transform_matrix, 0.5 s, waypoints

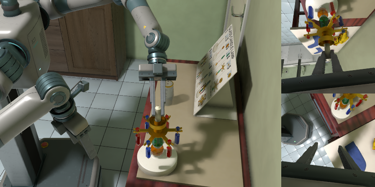R 387 -508 245, 14 15 -98, 71 -71 -1, 75. L 617 -374 265, 0 -82 -57, 100 0 0, 18. Camera 592 -1168 988, -3 78 -63, 100 2 -2
right matrix: 0.692 0.708 0.141 0.387 0.692 -0.706 0.149 -0.508 0.205 -0.005 -0.979 0.245; gripper: 0.075
left matrix: -0.002 1.000 0.003 0.617 0.571 0.003 -0.821 -0.374 -0.821 0.000 -0.571 0.265; gripper: 0.018

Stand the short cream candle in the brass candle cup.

right matrix: 0.691 0.708 0.146 0.387 0.693 -0.706 0.145 -0.508 0.205 0.001 -0.979 0.245
left matrix: -0.002 1.000 0.005 0.616 0.576 0.005 -0.817 -0.375 -0.817 0.001 -0.576 0.242; gripper: 0.013
